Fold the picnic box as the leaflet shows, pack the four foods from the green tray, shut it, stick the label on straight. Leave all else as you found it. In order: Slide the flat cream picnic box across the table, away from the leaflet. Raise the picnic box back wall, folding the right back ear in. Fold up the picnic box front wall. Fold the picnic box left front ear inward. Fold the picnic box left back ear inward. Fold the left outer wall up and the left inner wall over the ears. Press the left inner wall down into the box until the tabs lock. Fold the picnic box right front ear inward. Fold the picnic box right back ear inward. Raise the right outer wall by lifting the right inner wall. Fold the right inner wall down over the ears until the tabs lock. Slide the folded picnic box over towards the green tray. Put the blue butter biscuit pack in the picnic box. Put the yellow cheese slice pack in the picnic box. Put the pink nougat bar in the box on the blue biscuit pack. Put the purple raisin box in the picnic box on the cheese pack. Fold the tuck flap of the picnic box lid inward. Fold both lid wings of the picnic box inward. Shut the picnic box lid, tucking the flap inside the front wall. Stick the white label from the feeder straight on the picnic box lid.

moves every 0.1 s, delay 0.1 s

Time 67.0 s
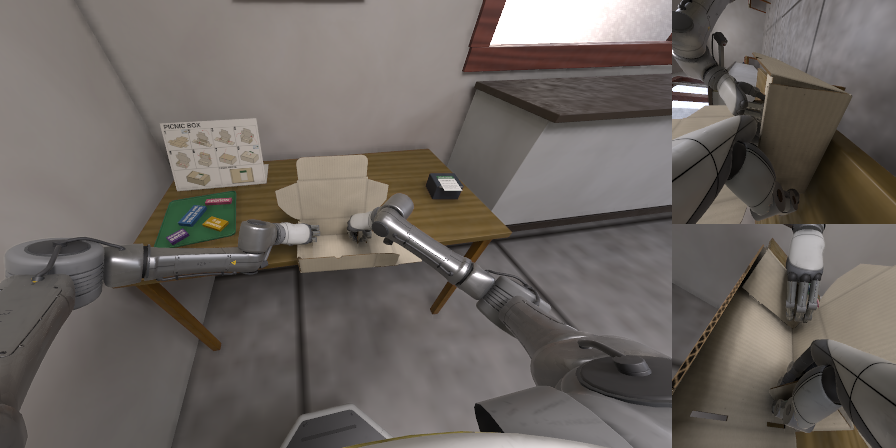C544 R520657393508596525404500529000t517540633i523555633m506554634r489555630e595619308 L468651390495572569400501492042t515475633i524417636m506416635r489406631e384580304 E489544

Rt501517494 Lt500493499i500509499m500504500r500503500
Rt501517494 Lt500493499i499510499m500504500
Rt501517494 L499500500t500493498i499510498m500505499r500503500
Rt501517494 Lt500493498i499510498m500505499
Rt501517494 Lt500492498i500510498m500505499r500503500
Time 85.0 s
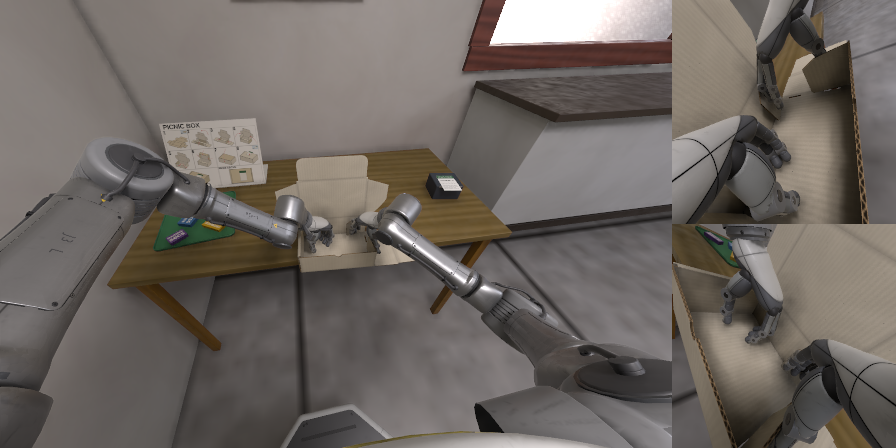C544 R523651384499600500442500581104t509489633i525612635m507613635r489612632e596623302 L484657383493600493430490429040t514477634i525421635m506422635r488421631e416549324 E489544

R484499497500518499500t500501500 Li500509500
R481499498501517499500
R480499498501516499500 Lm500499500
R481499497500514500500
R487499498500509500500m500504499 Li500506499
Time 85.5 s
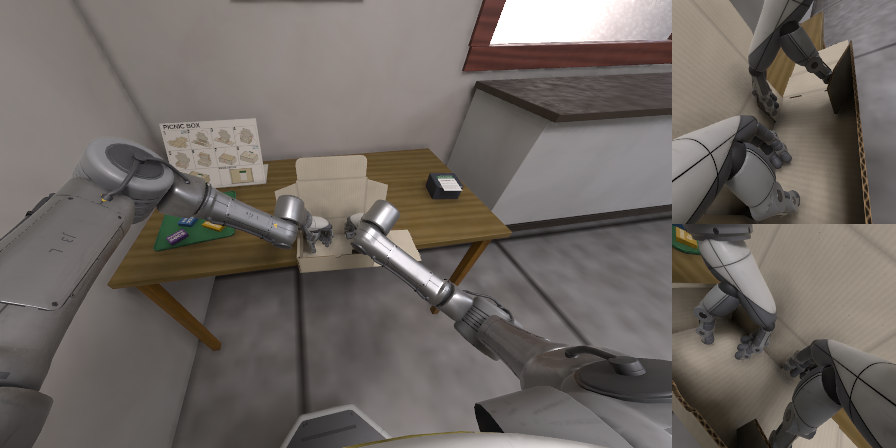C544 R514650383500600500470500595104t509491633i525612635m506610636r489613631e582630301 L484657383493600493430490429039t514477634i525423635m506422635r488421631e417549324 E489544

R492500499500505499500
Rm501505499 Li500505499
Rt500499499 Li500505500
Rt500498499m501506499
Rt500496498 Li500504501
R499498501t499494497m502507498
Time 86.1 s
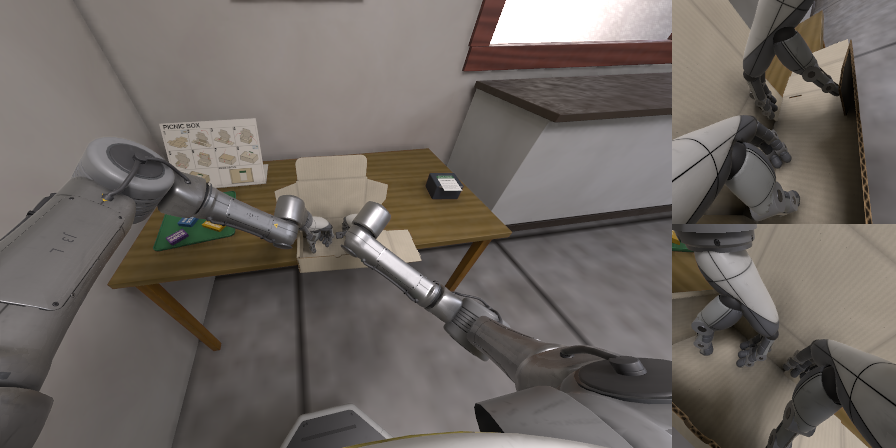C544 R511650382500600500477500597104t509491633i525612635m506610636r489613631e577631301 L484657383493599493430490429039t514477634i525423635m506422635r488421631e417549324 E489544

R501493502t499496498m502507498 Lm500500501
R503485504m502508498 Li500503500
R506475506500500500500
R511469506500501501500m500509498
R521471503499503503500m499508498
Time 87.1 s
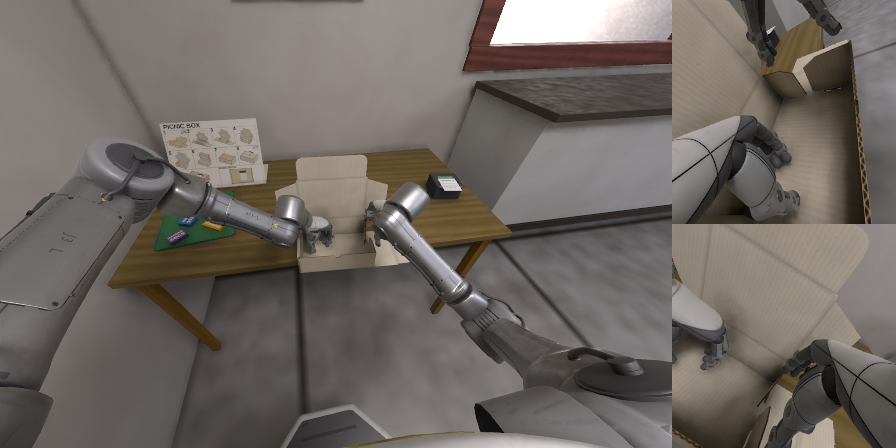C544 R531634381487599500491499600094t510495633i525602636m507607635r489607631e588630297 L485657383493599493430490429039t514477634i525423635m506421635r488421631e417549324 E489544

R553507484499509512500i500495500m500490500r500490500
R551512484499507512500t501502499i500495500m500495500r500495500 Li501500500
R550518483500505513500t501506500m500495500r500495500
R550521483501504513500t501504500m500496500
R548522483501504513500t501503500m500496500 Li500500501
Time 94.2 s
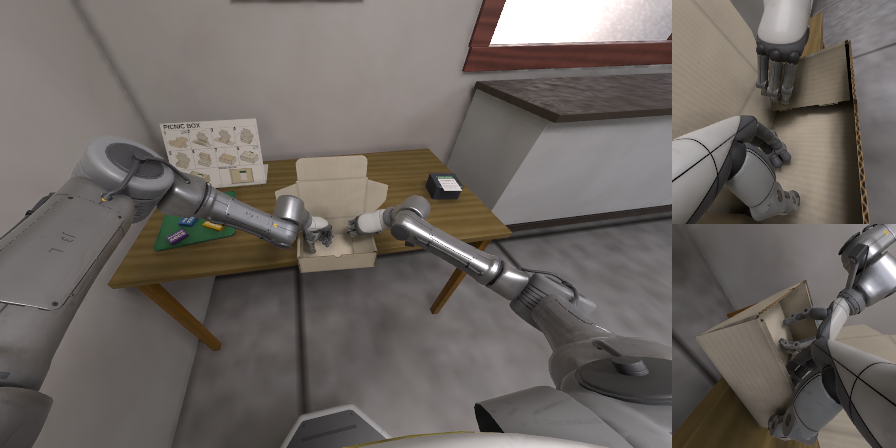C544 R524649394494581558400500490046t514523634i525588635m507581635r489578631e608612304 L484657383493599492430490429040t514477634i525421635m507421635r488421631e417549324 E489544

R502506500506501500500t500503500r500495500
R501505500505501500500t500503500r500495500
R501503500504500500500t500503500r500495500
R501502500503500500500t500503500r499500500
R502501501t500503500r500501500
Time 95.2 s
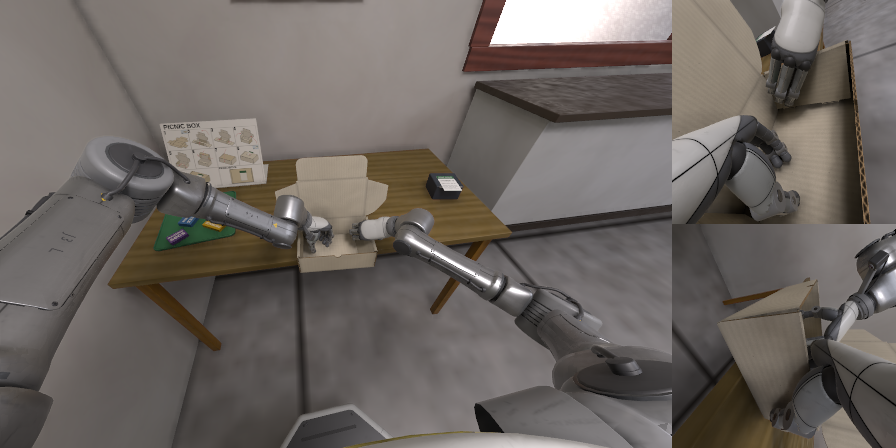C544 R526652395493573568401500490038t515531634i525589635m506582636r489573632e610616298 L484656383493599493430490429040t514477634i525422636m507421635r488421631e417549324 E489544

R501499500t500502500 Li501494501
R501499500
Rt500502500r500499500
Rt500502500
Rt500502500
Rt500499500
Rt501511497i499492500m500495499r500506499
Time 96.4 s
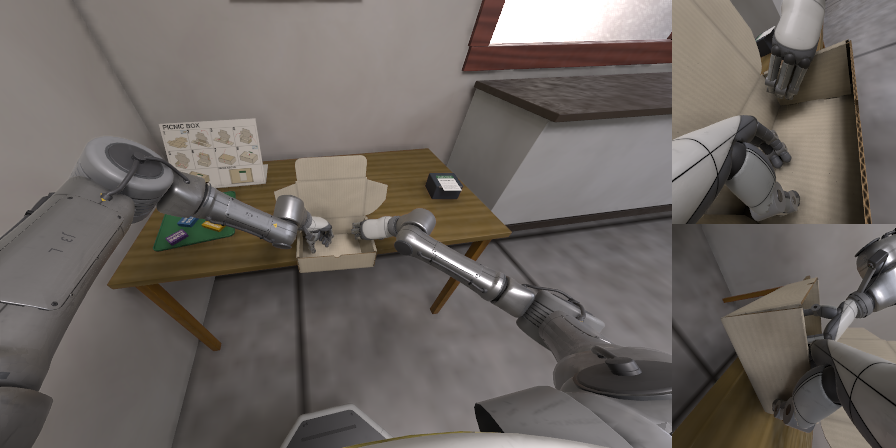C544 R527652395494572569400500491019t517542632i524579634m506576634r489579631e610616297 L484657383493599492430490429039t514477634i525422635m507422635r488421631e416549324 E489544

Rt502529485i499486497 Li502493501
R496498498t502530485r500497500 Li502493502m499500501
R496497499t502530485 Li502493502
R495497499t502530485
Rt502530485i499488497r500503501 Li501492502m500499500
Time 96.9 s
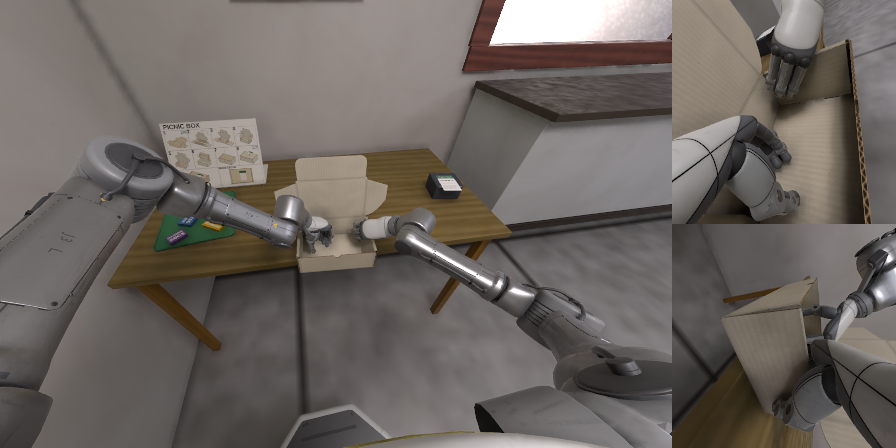C544 R527651395494572569400501491019t517542632i524578634m506574634r489572630e610616298 L484657383493599493430490429039t514477634i525422635m506422635r488421631e416549324 E489544

Rt502530485m500493498r500504501
Rt502530485
Rt502530485r500499500 Li501492502
Rt502530485r500497499
Rt501530485i500488498
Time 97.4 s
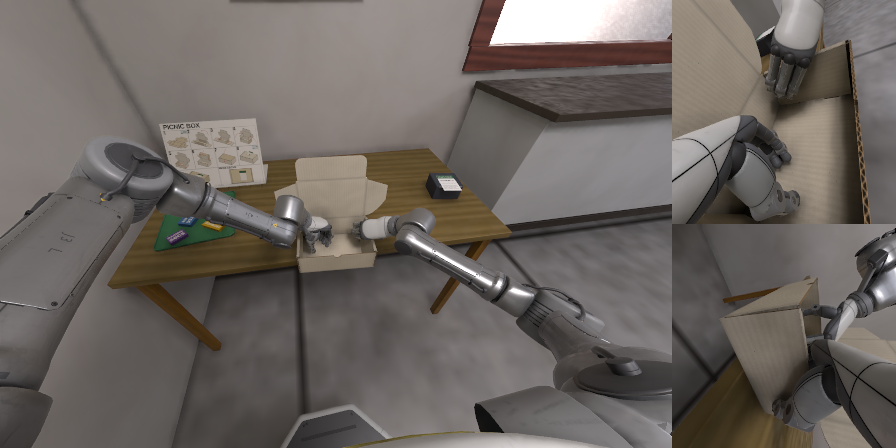C544 R527651395494572569400501491019t517541633i524578634m507574634r489575631e609616298 L484656383493599492430490429039t514477634i525422635m506421635r488421631e416549324 E489544

Rt501530485r500501500 Li501491502
Rt501530485
R495497499t501530485r500501501
Rt501530485r500498500
R496496499t501530485r500499500
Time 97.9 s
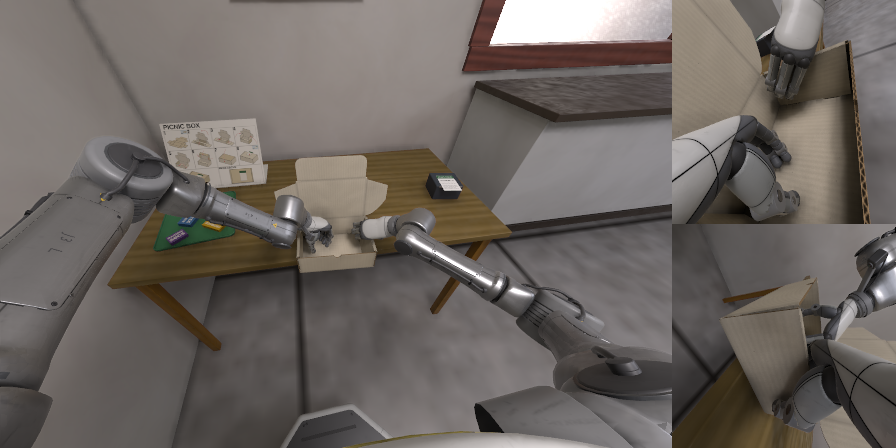C544 R527651395494572569400500491019t517541633i525578635m507574634r489575631e609616298 L484656383493599492430490429040t514477634i525422636m506421635r488421631e416549324 E489544

Rt501530485r500502500 Li502491501
R497496499t501530485i499488497
R497495499t501530485r500501500
Rt500530485r500497499
R497494499t500529485r500496499 Li501491502
Rt500529485r500498500
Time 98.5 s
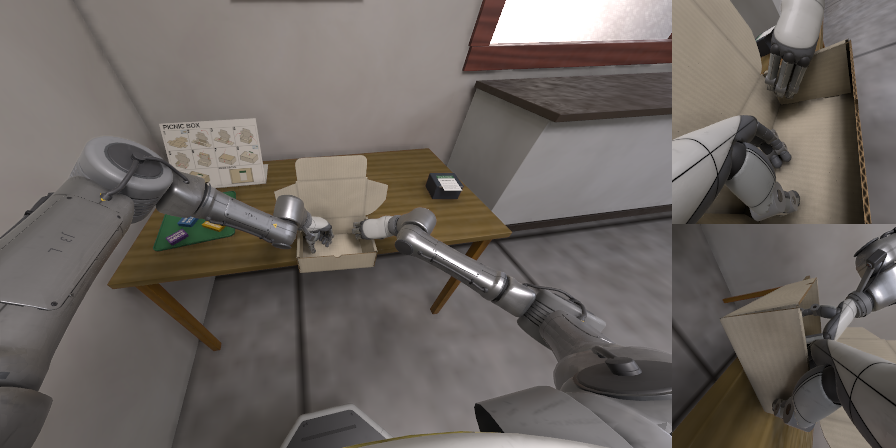C544 R527651395494572569400500491018t517542632i525578635m507574634r489574630e610616297 L484657382493599493430490429040t514477634i525422635m506421635r488421631e416549324 E489544

R497494499t500531485i499486497m499490498r500497500
Rt500530486r500497500
Rt500530485i499486496r500497500 Li501490502
Rt500530485r500500501
Rt500530485r500503501 Lm501500501
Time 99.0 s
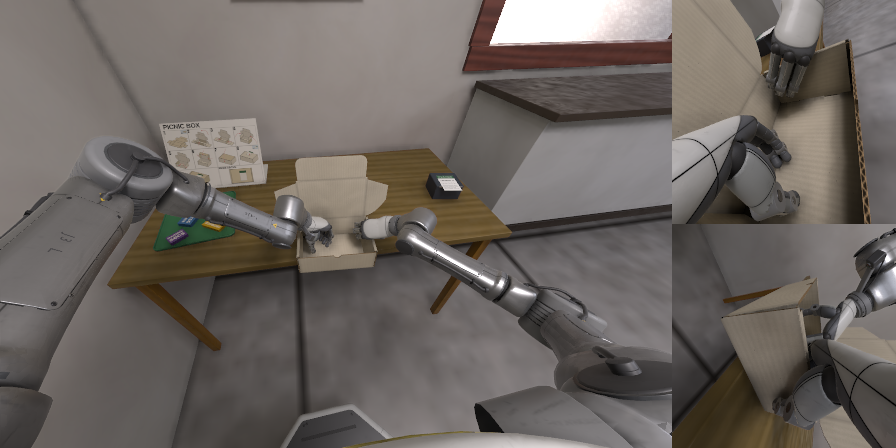C544 R528651395494572569400501491014t518544633i525575634m506573635r489570631e610615297 L484657382493599492430490429040t514477634i525422635m506421635r488421631e416549324 E489544

R496494499t500530484i499489497
Rt499529485
Rt499530485i499488497m500490497r500494498
Rt499530485r500494498
R496493499t499531484
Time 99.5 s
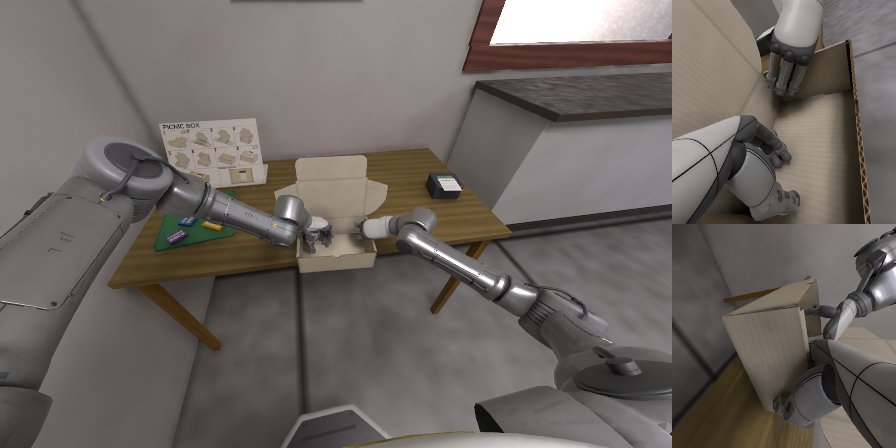C544 R528651395494572569400501491011t518545632i525573634m506571634r489570630e610615297 L484657382493599493430490430039t514477634i525422635m507422635r488421631e416549324 E489544

Rt499530484r500498500
R496492499t499530485r500498500 Li500489502
R496491499t498530485m500492498r500497500e499501501 Lm500498500
R496491499t498529485r500496499e499501501 Li501488502
R496492499t498529485i499492498m500491497r500495499e499500501 Li501487502
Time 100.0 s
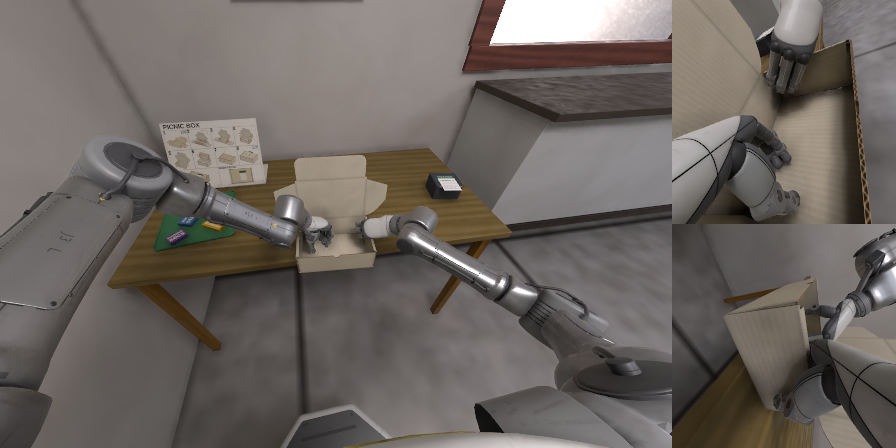C544 R528651395494572569400501491004t518548632i525569633m507569634r489569631e611615297 L484656382493599492430490430038t514477634i524423635m507423635r488421631e416549324 E489544

R497492500t498529484
Rt497529484m499490496r500495498 Lm499499501
Rt497530484r500494498 Li501486502
R496492499t497529484
Rt497530484
Rt497530484 Li502485502
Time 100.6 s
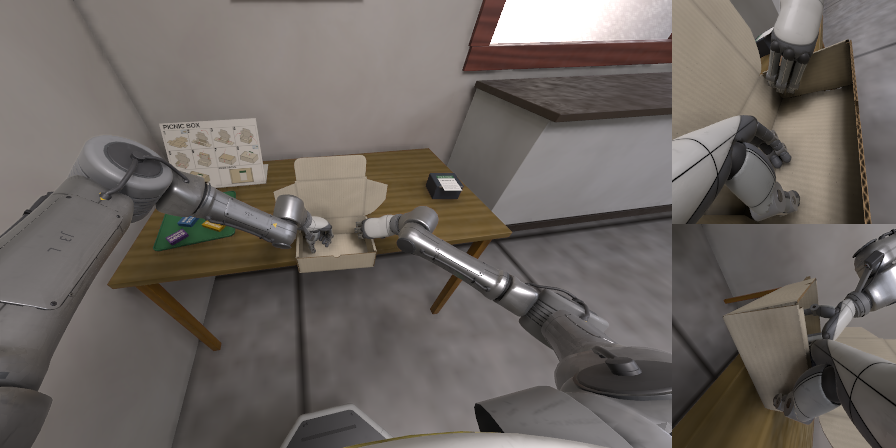C544 R528650395494573569400501491004t518548632i525569633m506568635r489568631e611615297 L484656382493599492430490430039t514477634i524423635m506421635r488421631e416548324 E489544

R496494500t495523489i499496499m500492497r500495499
R496495500t493518492i499498500m500494498r500496499
R496497500t492515493i500501500m500495498 Li502485502m500499501
R497500499t493513494i500502500 Li502485502
R497504499t494512495i500502501m500497499 Li502485502
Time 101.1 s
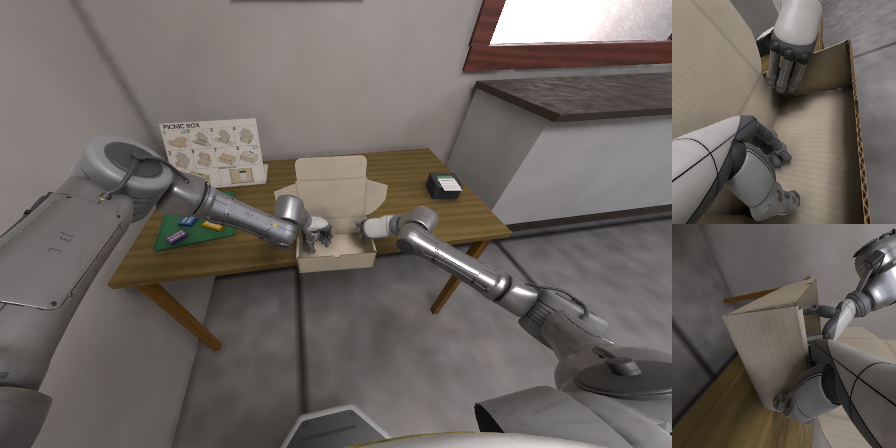C544 R528651395494572569400501491006t518547633i525570634m507568635r489568631e611615298 L484656382493599492430490430040t514477634i525422635m506421635r488421631e416549324 E489544

R497507500t494511496i499498500r500497499
R497510500t494510496i499498500m500498500r500498499 Li502485501
R497512500t495511496m500499500
R497512500t495511496i500501500 Lm500501500
R498515500t495511496r500499500
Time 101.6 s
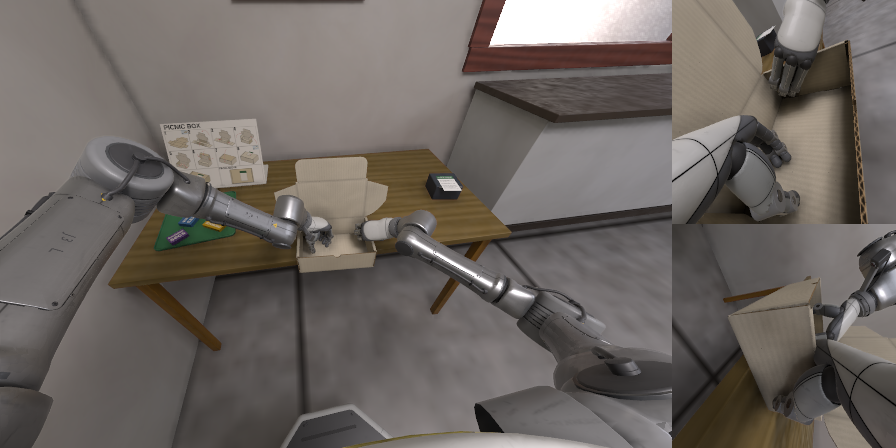C544 R528653396494572569400500491007t518546634i524569634m507568635r489567630e610616298 L484656383493599493430490429041t514477634i525421636m506420636r488421631e417549325 E489544

R498518500t501512496m499498499r500500501
R498520500t501512496 Lm501502500
R498521500502499500500t501512496r500499500 Li503487501
R499521501t501513496
R500521501t501514495r500500499 Li503488501
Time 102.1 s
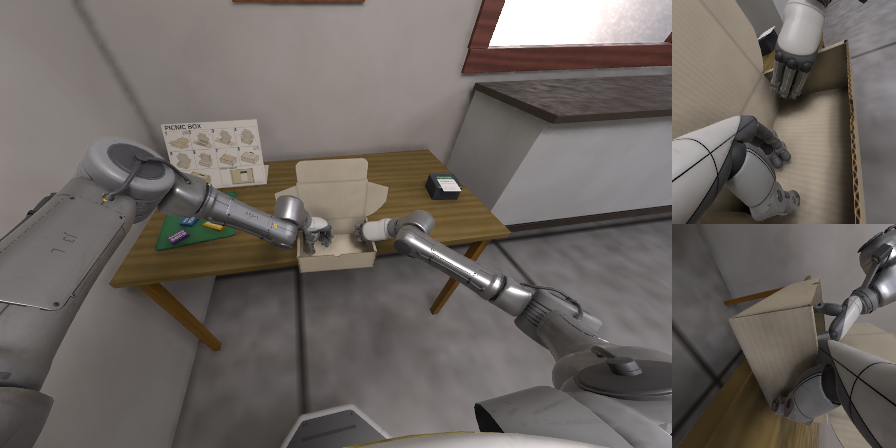C544 R528655396494574567400500491009t517543635i524570634m506566634r489567631e610616300 L484657384493599493430490429041t514477634i525419635m507422636r488421631e417549326 E489544

Rt501514495r500501500 Li502489501m499500499
Rt501514495r500501500
Rt501514495 Li502490502m499499500
Rt501514495
Rt501514495 Li502491502
R500502502500500500500t501514495 L500502502500500500500
Rt501514495
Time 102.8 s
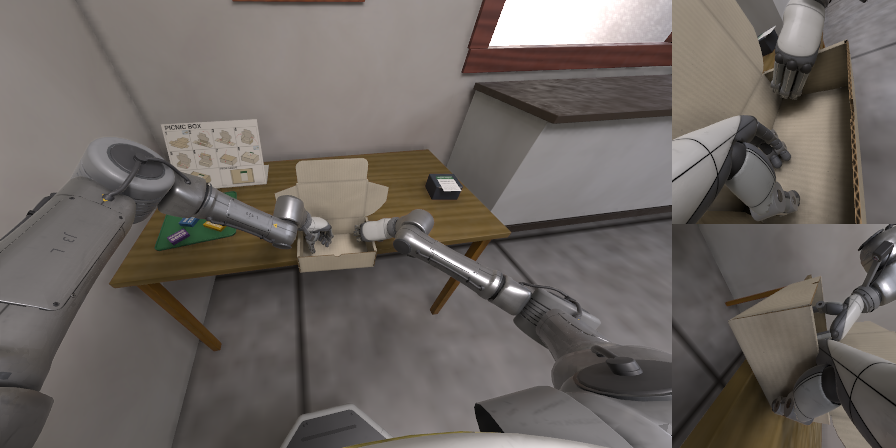C544 R528655396495575566400501492009t517543635i524570634m506566634r489567631e609616300 L484657384493600493430490429041t514477634i525420636m506421635r489421631e417549326 E489544

Rt501513496m500498500 Li502492501
Rt501512496m500497499 Li501492500
Rt501511496r500499500 Li501493500
Rt501511496 Li500494500
R499506498504498502500t501511496 L500506496498500502500i500496500
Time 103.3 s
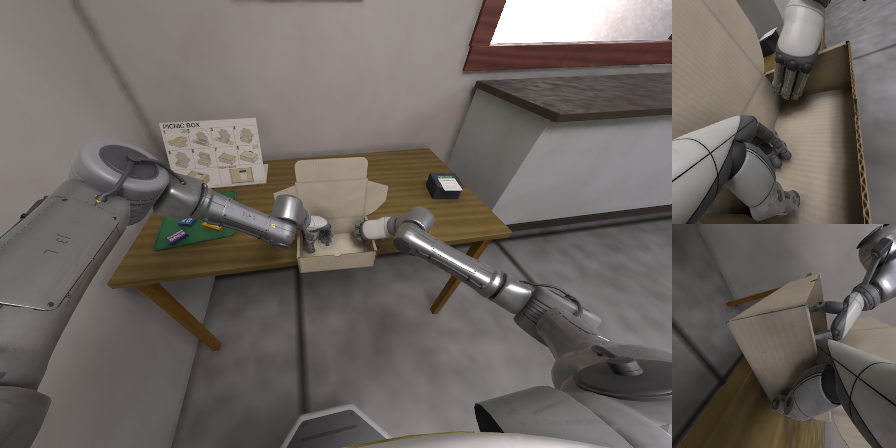C544 R528655395496577564400501493007t518546634i524570634m506568635r489568631e609615299 L484656383494600493430491429042t514477634i526418636m506421635r488421631e415549323 E489544

R499511498506498502500t501511496r500498500 L499510494497501503500
R499516497507497502500t501511496r500499500 L498513492497501504500i500497501
R499521497508497502500t501513495m500498499r500499500 L497517491497501504500i501499501
R500522498t501513495r500499500 L497519492i501500501
R501522498506497501500t501514495 Li501501501
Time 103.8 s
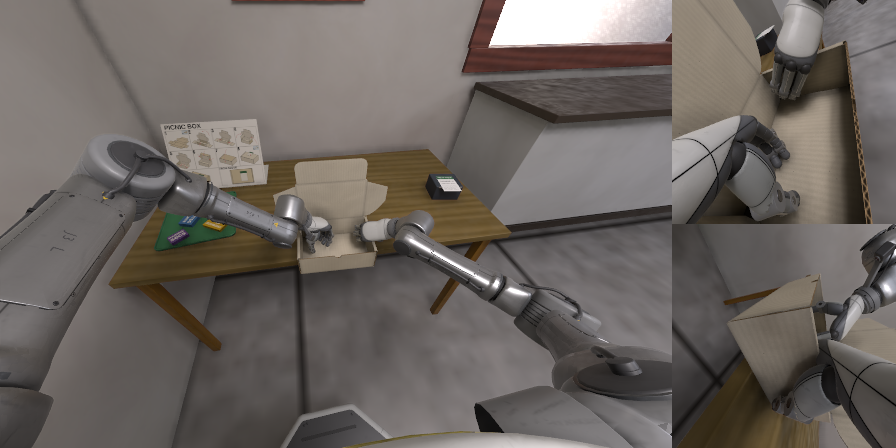C544 R527655396494574567400500492009t517544635i524570634m506566634r489567631e609617299 L484656383492599492430489430042t514477634i524416635m506421635r489421631e418548326 E489544

Rt501514495 L498519494496501504500i501503501
Rt501514495 Li501504501
Rt501514495 Li501504501
Rt502516494i500498500 Li501505501
R501519499508497502500t503527489i499492498m500495499r500498499
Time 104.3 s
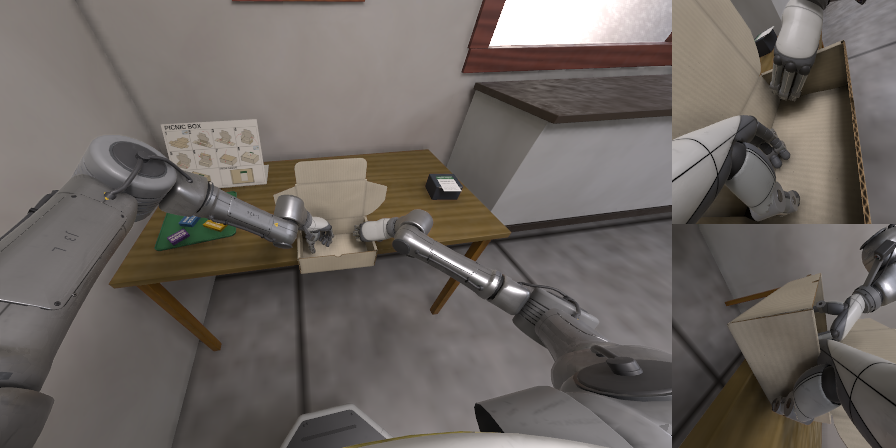C544 R527656396495575566400500492009t517543635i524570634m506566634r489567631e609616300 L484657384493599492430489430042t514477634i524417635m506421635r488421631e418549326 E489544

R501518499507497502500t505537480i499486495m500492497r500497499 Li502506501
R500514498506497502500t505537480 L497518492
R500509498505498502500t505537480i499490496m500491496r500496499 Li501507501
R499506498505498502500t505537480 L497512491
R499503498504498502500t505537480 L497505490496500504500
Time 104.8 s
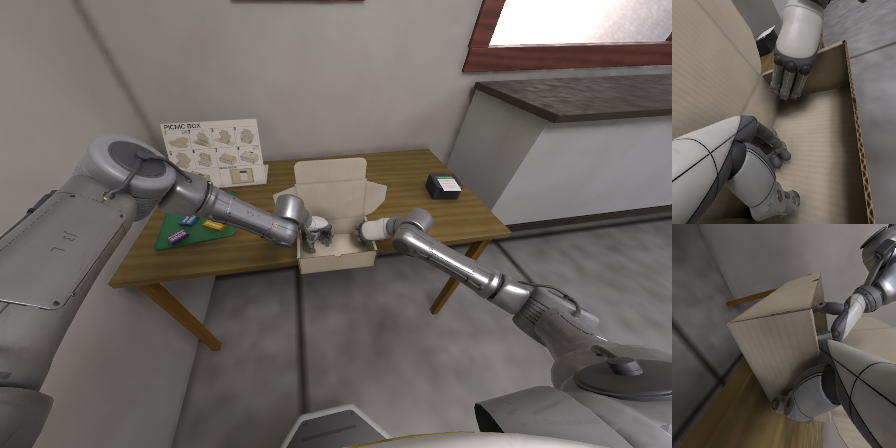C544 R527655395496576565400501493004t518545634i524565633m506566634r489566631e609616300 L484656383493599492430490430041t514477634i525420636m506421635r488421631e418548325 E489544

R499502498t505537480r500495498 L498493491497500504500i501507500
R499501498t505536480 L499479492499500502500t500501500i500506499r500499500
Rt505536480 L500462494502500500500t499504500i500496499m500496500r500496500
Rt505536480 L497454492503500498500t500499500i499497499m500501500r500501500e485468493
R498502498t505536480i499489496 L489455487504498498500t500502500i499494500m500498500r500498500e473472488
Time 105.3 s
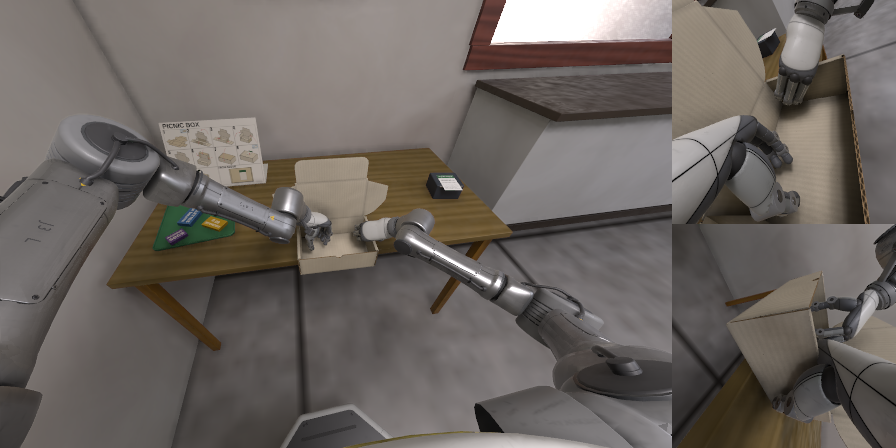C544 R527655394495575566400501491004t518546634i524565633m507566634r489567631e610615297 L484650380491599491431487429038t514478634i526426636m506421635r488420631e414540322 E489544

Rt505536480 L479460481504496500500t499505500i499493500m500495500r500495500e464479484
Rt505536480 L474466478504496501500t499509500i500490500m500491500r500491500e462481481
R497502500t505536480r500495499 L472469477503496501500
R491502504t505536480 L477477481502497501500
R483502509t505536480 L485485488501498501500t500501500
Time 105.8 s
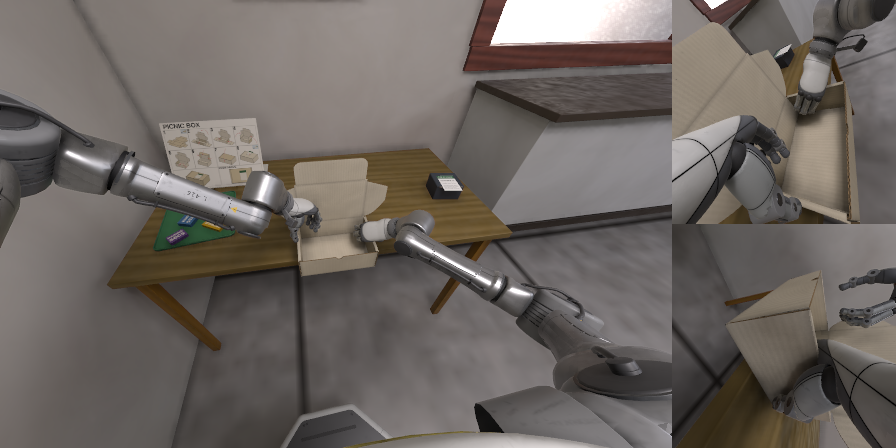C544 R527655394494574567400500491004t518546634i524565633m507566634r489567631e610616298 L473626371492600500435495424058t513486634i525412635m506412635r488412631e395528313 E489544

R477502513501500501500t505536480r500494498 L492494494
R474502516t505536480
R473502516t505536480 L499500499
R473502516502499501500t505536480
R473502515t505536481
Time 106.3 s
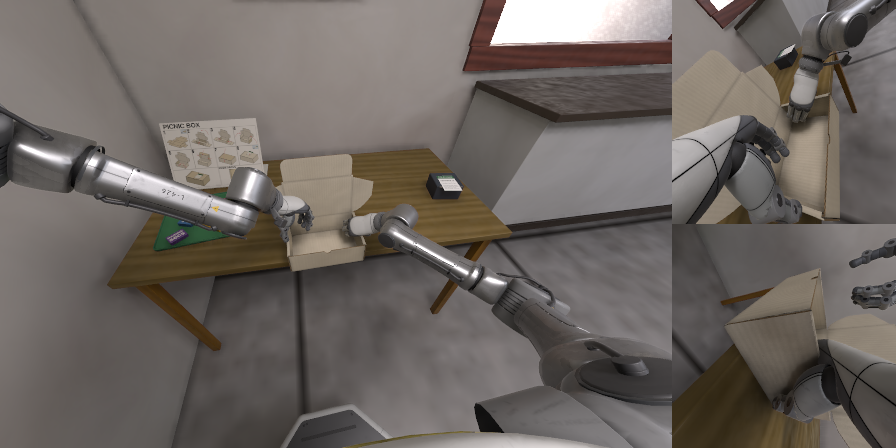C544 R516655401493575566400500490004t518546634i524565633m507566634r489567631e600617306 L469622368491600500436495423060t512487634i525411635m506411635r488411631e391525310 E489544

R473502515t505536481
R474501515502500501500t505536480e470505513
R475501515t505536480
R480501512503500501500t505536481
R486501507t505536481
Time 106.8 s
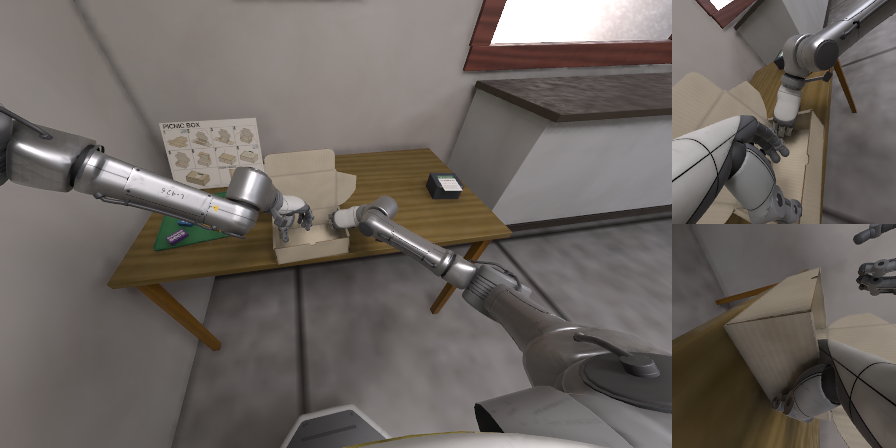C544 R503655410492575565401500488004t518546634i524565633m507566634r489568631e586616315 L469622367491600500436495423060t512487634i525411635m506411635r488411631e391525310 E489544

R492501503t505536481
Rt505536480
Rt505536480
Rt505536480
Rt505536481
Rt505536481
Rt505536480
Rt505536480 L498500498
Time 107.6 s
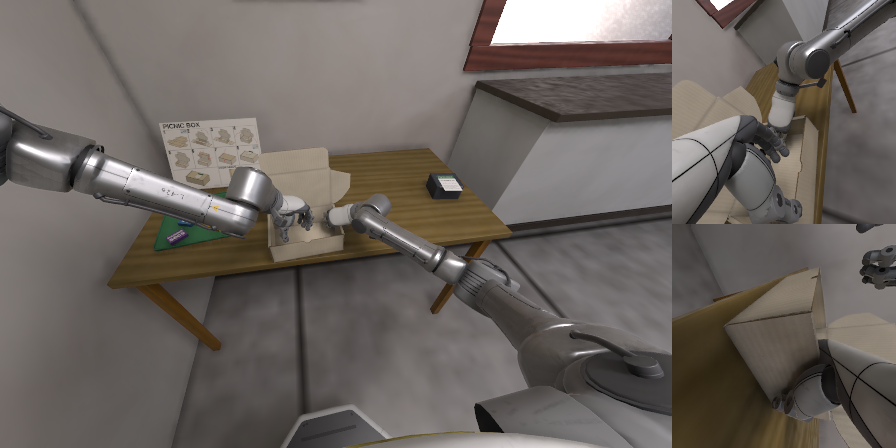C544 R499655412492575566401500488004t518546634i524565633m507567634r489568631e583616317 L469622367491600500436495423060t512487634i525411635m506411635r488411631e391525310 E489544

Rt505536480
Rt505536481
Rt505536481
Rt505536480
Rt505536480
Rt505536481 B504502500
Rt505536481 B511505500
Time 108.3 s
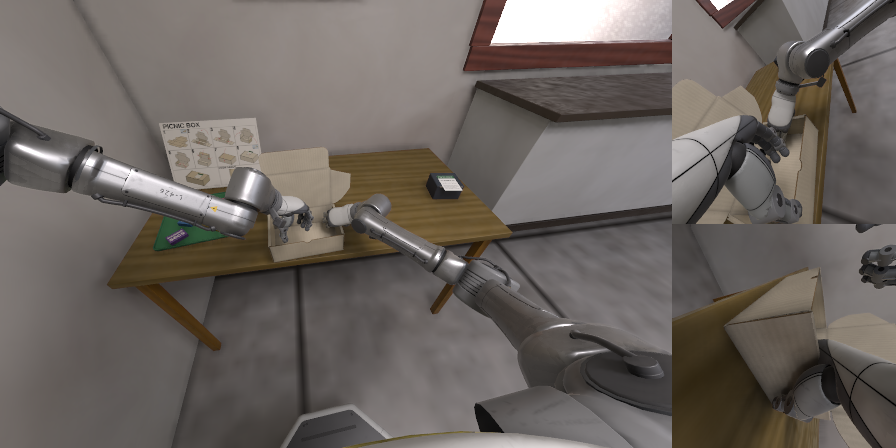C544 R499655412492575566401500488004t518546634i524565633m507567634r489568631e583616317 L469622367491600500436495423060t512487634i525411635m506411635r488411631e391525309 E489544

R498502501t505536481 B520509500
Rt505535481 B528512500
Rt505535481 B535515500
Rt505535481 B541517500
Rt505535481 B545519500
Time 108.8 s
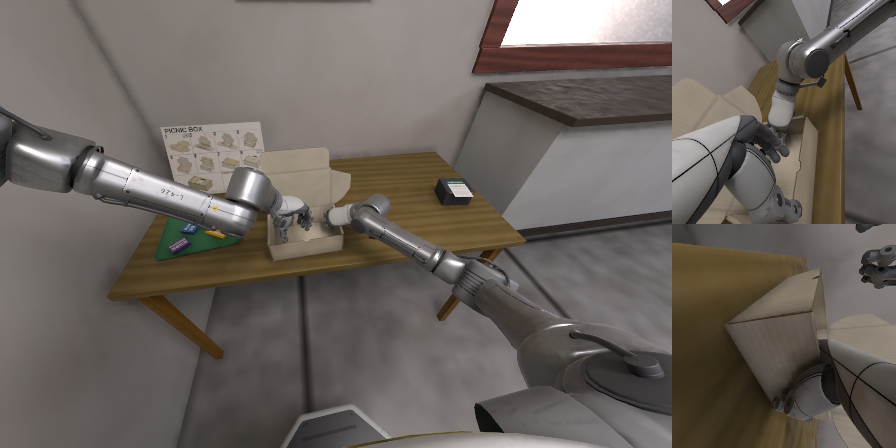C544 R499655412492575566401500488004t518546634i524565633m507567634r489568631e584616315 L469622368491600500436495423060t512487634i525411635m506411635r488411631e392525308 E489544

Rt505535481 B547521501
Rt505535481 B548521501
Rt505535481 B548521500
Rt505535481 B546520500
Rt505535481 B542518500
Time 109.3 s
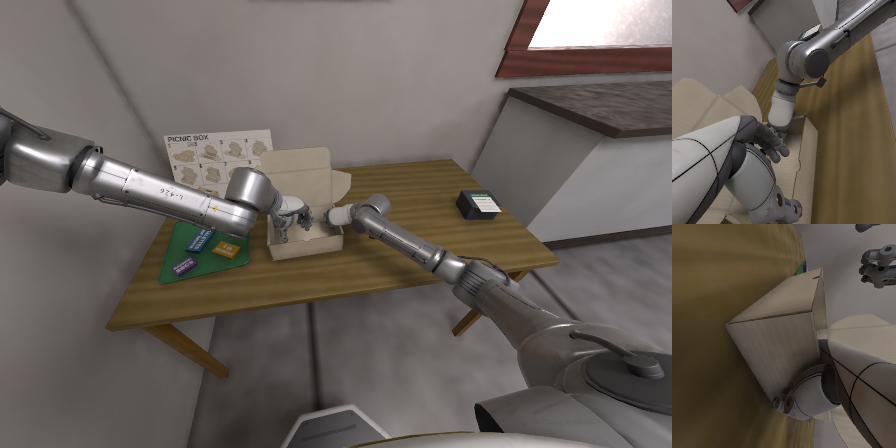C544 R499655412492575566401500488004t518546634i524565633m507567634r489568631e584616314 L469622367491600500436495423060t512487634i525411635m506411635r488411631e393525307 E489544

Rt505535481 B537516500
Rt505535481 B531513500
Rt505535481 B523510500
Rt505535481 B515507500
Rt505535481
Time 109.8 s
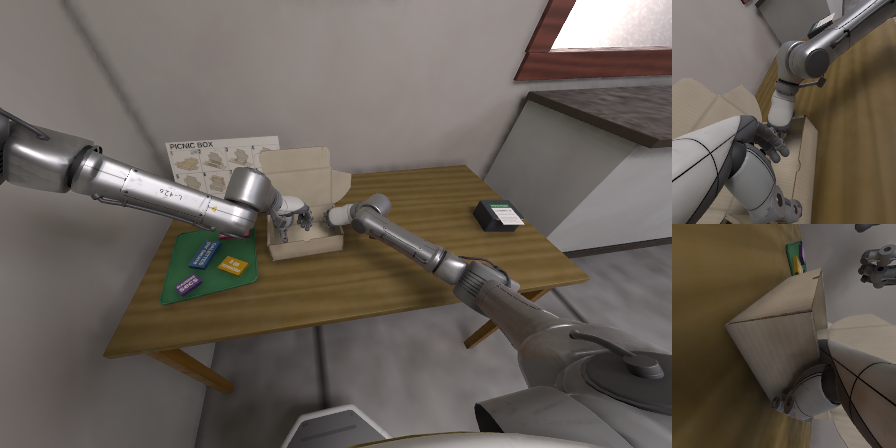C544 R499655411492575565401500488004t518546634i524565633m507567634r489568631e584616315 L469622367491600500436495423060t512487634i525411635m506411635r488411631e392525308 E489544

Rt505535481
Rt505535481
Rt505535481
Rt505535481
Rt505535481
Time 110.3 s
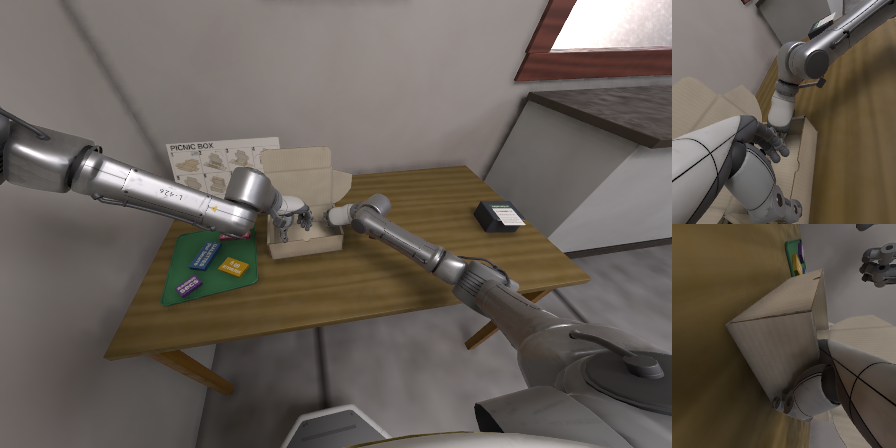C544 R499655412492575566401500488004t518546634i524566633m507567634r489567631e582616317 L469622367491600500436495423060t512487634i525411635m506411635r488411631e390525309 E489544

Rt505535481
Rt505535481
Rt505535481
Rt505535481
R500499499500500500500t504529486i499491497m499491497r500495498
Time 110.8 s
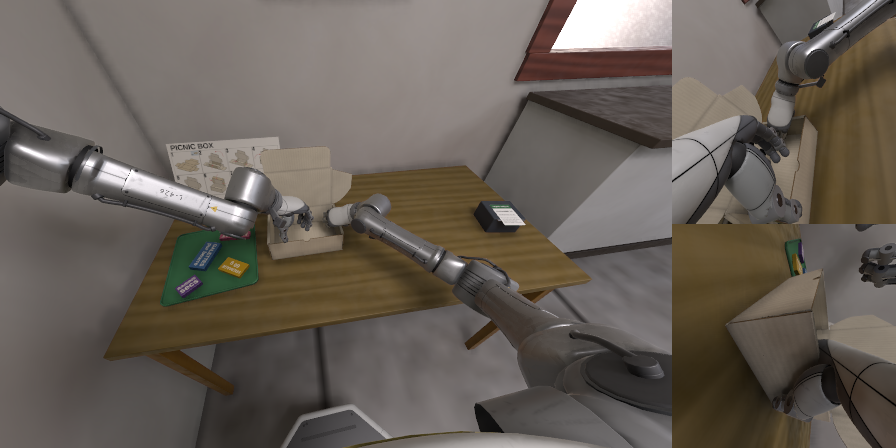C544 R499655412492575566401500488004t518546634i524566633m507567634r489567631e583616317 L469622367491600500436495423060t512487634i525411635m506411635r488411631e391525309 E489544

Rt501512496i500497499m500497499r500498499
R499498499t500499500i500501500m501500500r500501500
R500496499m500501500
R500495500502500501500i500501500m500501500r500501500
R500494500t500501499i500501500m500501500r500501500
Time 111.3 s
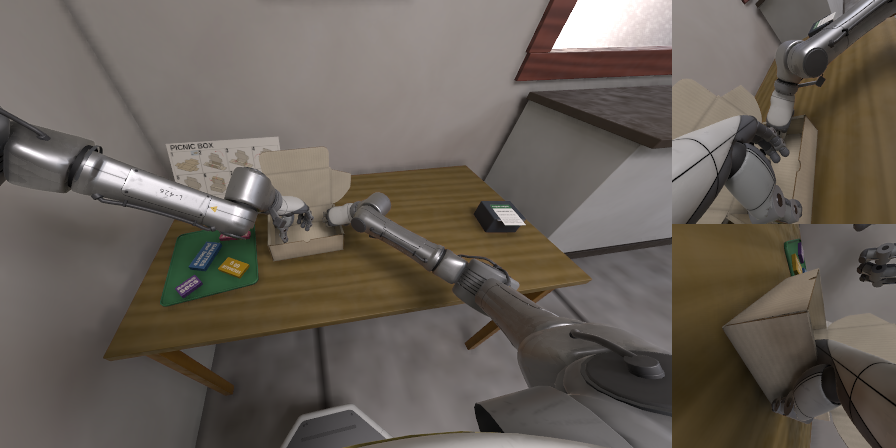C544 R499654412493576565401500488008t517543635i524567633m507568635r489569631e583615317 L469622367491600500436495423060t512487634i525411635m506411635r488411631e391525309 E489544

R500493499t500499499i500503500m500503500r500503500
R500492499t499493499i500508501m500506500r500507500
R500491499500500500500t498487499i501509501m500507500
R501485496496500499500t498488500i501507501m500504500r500502500
R501478492491500499500i501503501r500499500
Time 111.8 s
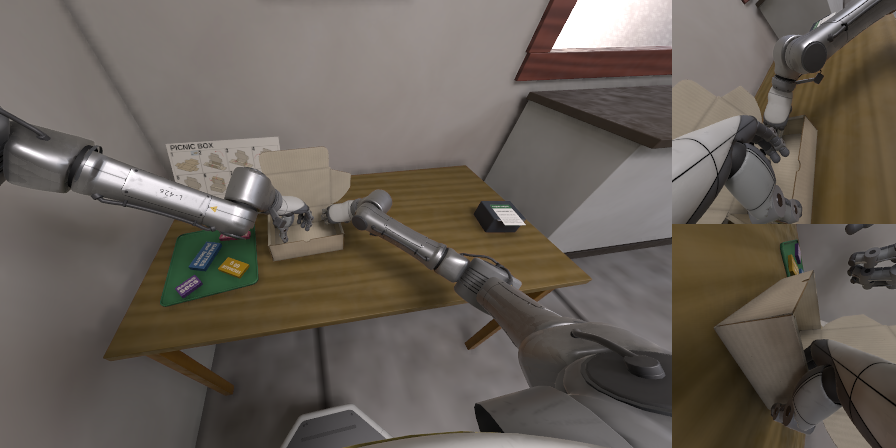C544 R499651412492575565401500488025t516534634i524576634m507575635r489576631e584615317 L469622367491600500436495423060t512487634i525411635m506411635r488411631e391525309 E489544

R501472490488500499500i500501501m499499501r500497500
R502470490487500499500i500499501m499498501
R503471490486502500500m500497500
R506474491487505501500i500498500m500497500
R510478492488508503500i500497500
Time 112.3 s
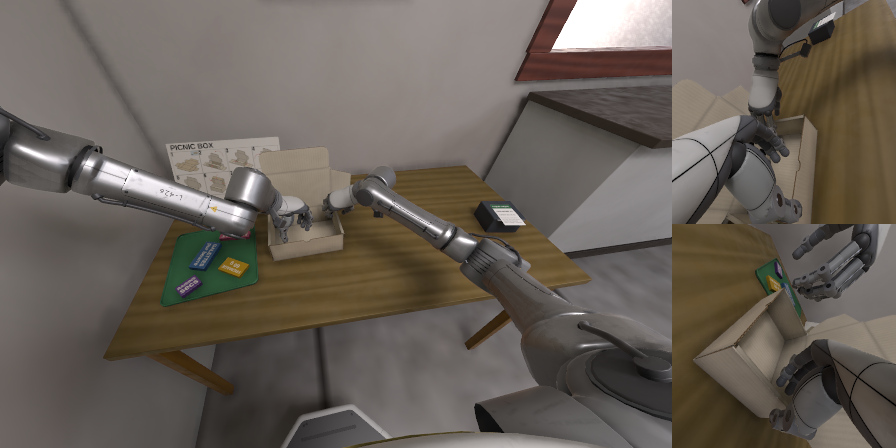C544 R501637406494588547400498490030t515529634i525577636m506573635r489573631e586605324 L469622367491600500436495423060t512487634i525411635m506411635r488411631e391525309 E489544

R515482494489511505500i500497500
R516485495490512506500i500497500
R517486495490514507500
R518486495490515507500i500498500
R518487495490514507500
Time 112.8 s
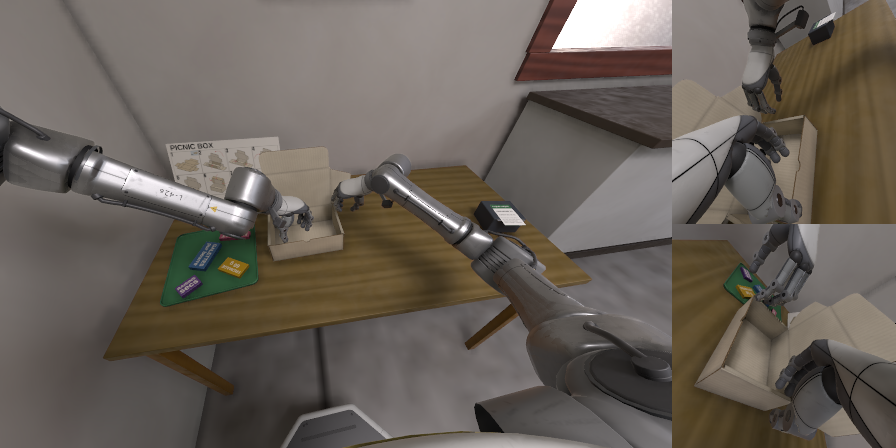C544 R508629403493595531401489511027t515529634i525573635m506572636r489573631e592603323 L469622367491600500436495423060t512487634i525411635m506411635r488411631e391525309 E489544

R518486495491514507500
R518487495491514506500
R518487495491514506500
R518486496491515507500
R518486495490515507500
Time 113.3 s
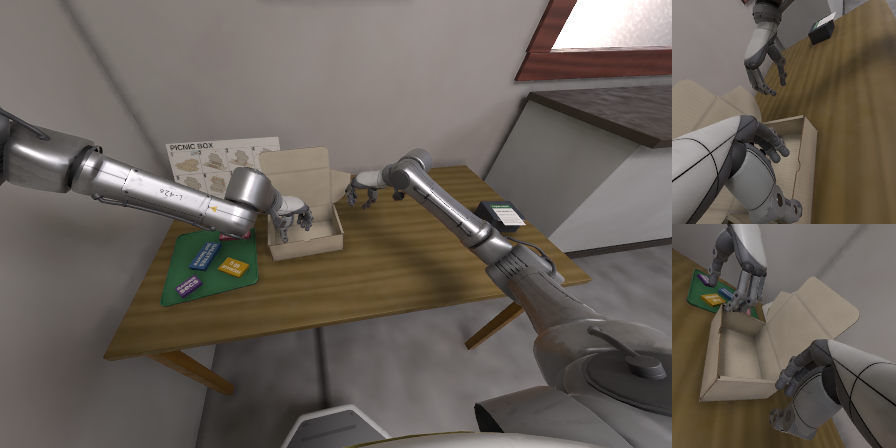C544 R519621400486598515412481543026t515529634i525572636m506572636r489573631e598604318 L469622367491600500436495423060t512487634i525411635m506411635r488411631e391525309 E489544

R518487495490514507500
R518487495491514507500e506504493
R518487495491514506500
R518487494491514506500
R516488495491513506500
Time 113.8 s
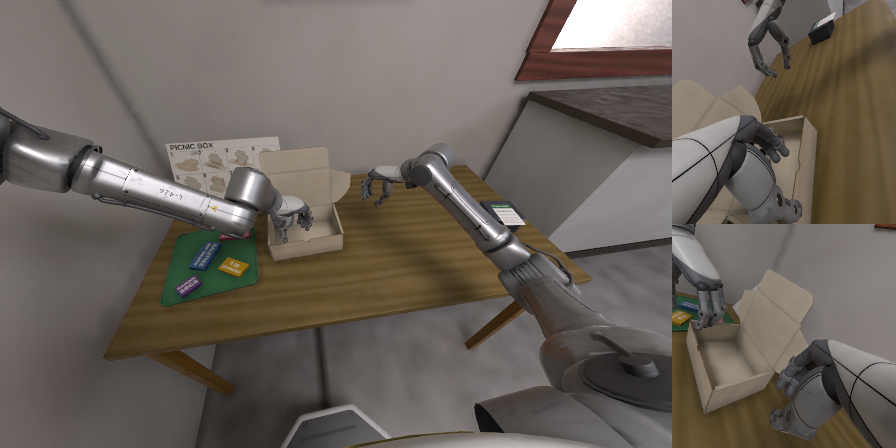C544 R529614397475597503430480569026t515529634i525571636m506572636r489573631e604606313 L469622367491600500436495423060t512487634i525411635m506411635r488411631e391525309 E489544

R512491496493509505500
R507494497496506503500
R503496498
hold
hold
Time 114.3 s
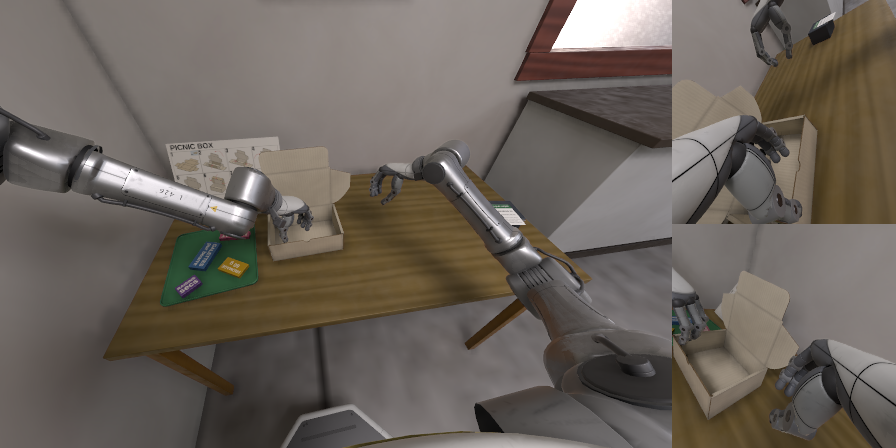C544 R533611396469595498441482579026t515529634i525571636m506572636r489573631e607606311 L469622367491600500436495423060t512487634i525411635m506411635r488411631e391525309 E489544

hold
hold
R500499498
R500498498
R500498498
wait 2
E501500
E516502
E545505
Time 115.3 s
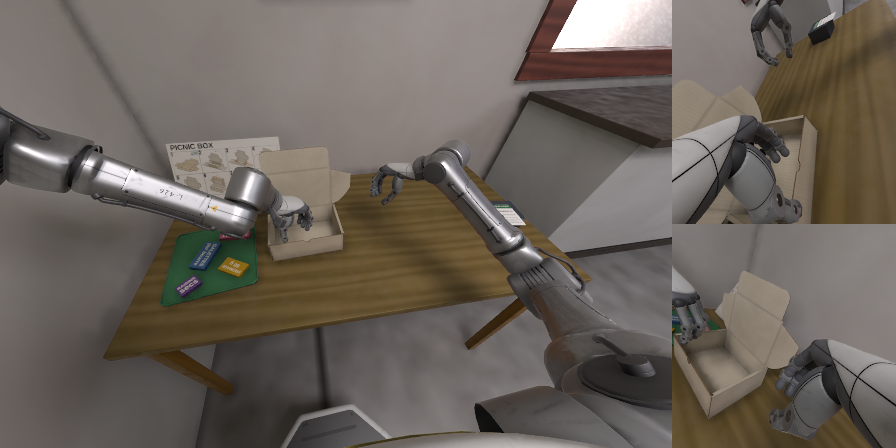C544 R534611396469595498441482579026t515529634i525571636m506572636r489573631e607606310 L469622367491600500436495423060t512487634i525411635m506411635r488411631e391525309 E489544

E575508
E593510
E590510
E564507
hold
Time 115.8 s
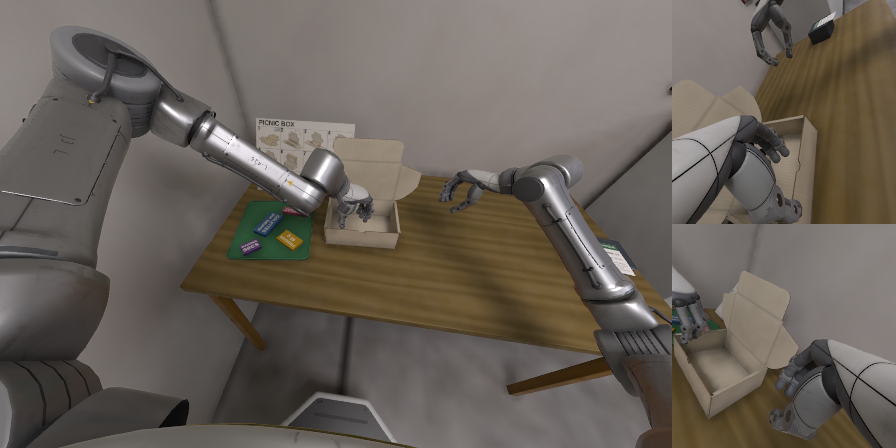C547 R589610373470595509472482594026t515529634i525571636m506572636r489573631e628605267 L519621369492600503413495451060t512487634i525411635m506411635r488411631e425524343 E510547

hold
hold
hold
hold
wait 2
Le494514503
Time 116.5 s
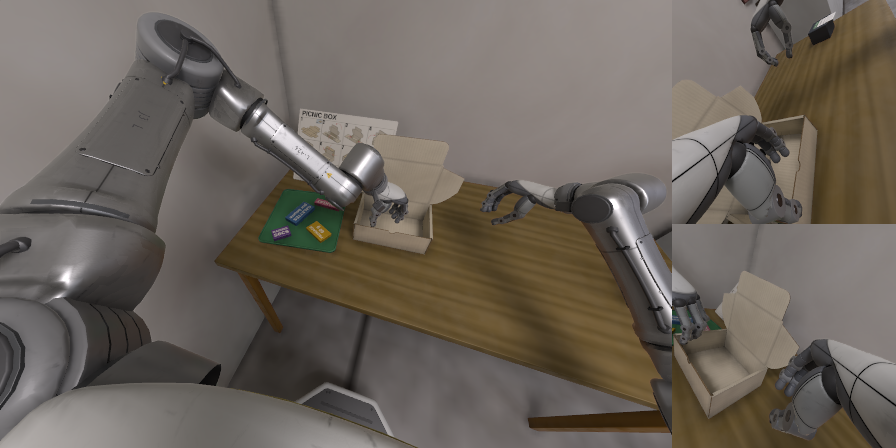C547 R606610361472595513484482597026t515529634i525571636m506572636r489573631e631605251 L535621366492600504408495461060t512487634i525411635m506411635r488411631e439524351 E517547

Le486530505
L498500499e482541505
Le482547504
Le484552502
Le487555499
